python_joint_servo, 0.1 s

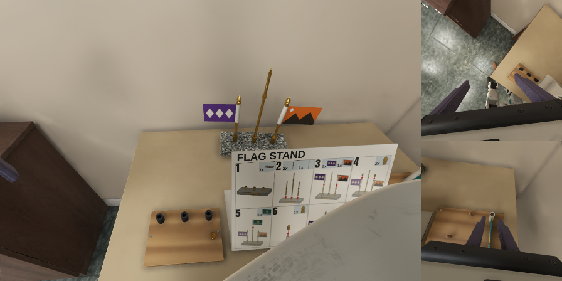R joints 111 135 -107 65 -76 57 -50, 91 -822 120, 51 -26 -82, -45 -89 0, 34. L joints 127 50 -103 109 -63 97 -102, 399 223 371, 1 -1 -100, 35 -94 1, 128. Torso joints 393. Base. Head -28 46. Camera 141 -38 602, 61 -33 -72, -47 -88 0
right.servo_j([1.936, 2.353, -1.871, 1.131, -1.331, 0.992, -0.865])
right.gripper.move(0.034)
left.servo_j([2.209, 0.870, -1.793, 1.896, -1.103, 1.694, -1.775])
left.gripper.move(0.128)
torso.move(0.393)
base.move(0.000, 0.000, 0.000)
head.move(-0.489, 0.804)

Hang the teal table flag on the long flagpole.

right.servo_j([1.963, 2.342, -1.893, 1.095, -1.323, 0.994, -0.905])
left.servo_j([2.209, 0.869, -1.793, 1.896, -1.102, 1.694, -1.775])
head.move(-0.487, 0.803)
